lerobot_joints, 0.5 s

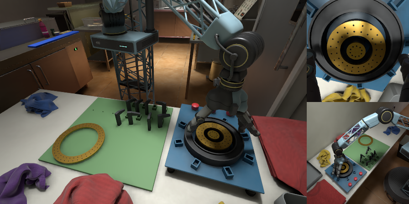R joints -50 62 24 65 -24 58 -41, 456 756 128, -1 0 -100, -44 90 1, 152, tips 0 -92 176, 30 124 157, 0 90 178, -30 120 161. Torso joints 574. Camera 889 744 533, -70 -39 -60, -47 88 -3
{"j1.pos": -50.0, "j2.pos": 61.5, "j3.pos": 23.8, "j4.pos": 65.4, "j5.pos": -23.8, "j6.pos": 57.9, "j7.pos": -40.7, "grip.pos": 100, "thumb_x.pos": 0.0, "thumb_y.pos": -92.4, "thumb_z.pos": 176.3, "index_x.pos": 30.3, "index_y.pos": 124.2, "index_z.pos": 157.1, "middle_x.pos": 0.0, "middle_y.pos": 90.3, "middle_z.pos": 178.4, "ring_x.pos": -30.3, "ring_y.pos": 120.5, "ring_z.pos": 160.7, "t1.pos": 574.4}

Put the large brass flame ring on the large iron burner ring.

{"j1.pos": -45.6, "j2.pos": 58.0, "j3.pos": 24.4, "j4.pos": 72.2, "j5.pos": -24.2, "j6.pos": 55.1, "j7.pos": -44.5, "grip.pos": 86, "thumb_x.pos": 0.0, "thumb_y.pos": -77.2, "thumb_z.pos": 175.8, "index_x.pos": 30.3, "index_y.pos": 124.7, "index_z.pos": 156.7, "middle_x.pos": 0.0, "middle_y.pos": 74.5, "middle_z.pos": 177.7, "ring_x.pos": -30.3, "ring_y.pos": 125.0, "ring_z.pos": 157.3, "t1.pos": 574.4}
